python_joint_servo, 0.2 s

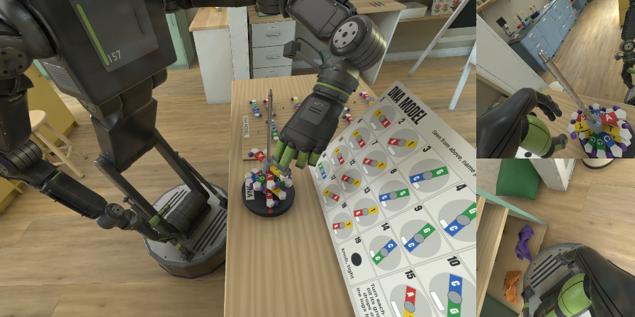R joints -34 17 -16 75 69 -20 39, 121 -144 545, 10 87 -48, 43 -47 -77, 96, tips 15 -12 123, 21 106 124, 4 106 125, -13 107 122, -28 104 102. L joints 90 10 -101 55 133 -66 -65, 530 -30 983, -9 0 -100, 17 99 -1, 30, tips 15 -25 124, 24 -69 125, 6 -69 125, -10 -41 64, -22 -40 58. Torso joints 462. Base. Camera 620 -331 1307, -41 57 -71, 85 52 -8
right.servo_j([-0.597, 0.305, -0.273, 1.309, 1.204, -0.351, 0.674])
right.gripper.move(0.096)
right.move_thumb(0.015, -0.012, 0.123)
right.move_index(0.021, 0.106, 0.124)
right.move_middle(0.004, 0.106, 0.125)
right.move_ring(-0.013, 0.107, 0.122)
right.move_little(-0.028, 0.104, 0.102)
left.servo_j([1.573, 0.183, -1.759, 0.956, 2.323, -1.157, -1.136])
left.gripper.move(0.030)
left.move_thumb(0.015, -0.025, 0.124)
left.move_index(0.024, -0.069, 0.125)
left.move_middle(0.006, -0.069, 0.125)
left.move_ring(-0.010, -0.041, 0.064)
left.move_little(-0.022, -0.040, 0.058)
torso.move(0.462)
base.move(0.000, 0.000, 0.000)

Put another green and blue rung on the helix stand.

right.servo_j([-0.596, 0.304, -0.274, 1.308, 1.203, -0.350, 0.674])
left.servo_j([1.597, 0.260, -1.780, 1.059, 2.293, -1.046, -0.983])
left.move_thumb(0.015, -0.024, 0.125)
left.move_ring(-0.010, -0.041, 0.065)
